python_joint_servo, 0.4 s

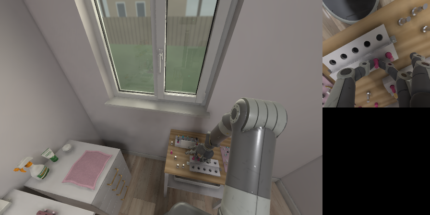R joints -4 37 0 121 9 24 -87, 518 52 55, 3 9 -100, 34 94 9, 7, tips 0 -16 175, 30 99 175, 0 14 177, -30 103 173. Torso joints 769. Base. Camera 21 187 891, 74 28 -62, 35 -94 0
arm.servo_j([-0.067, 0.648, -0.008, 2.104, 0.156, 0.422, -1.512])
arm.gripper.move(0.007)
arm.move_thumb(0.000, -0.016, 0.175)
arm.move_index(0.030, 0.099, 0.175)
arm.move_middle(0.000, 0.014, 0.177)
arm.move_ring(-0.030, 0.103, 0.173)
torso.move(0.769)
base.move(0.000, 0.000, 0.000)

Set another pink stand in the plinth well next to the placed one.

arm.gripper.move(0.015)
arm.move_thumb(0.000, -0.021, 0.175)
arm.move_middle(0.000, 0.018, 0.178)
arm.move_ring(-0.030, 0.104, 0.173)
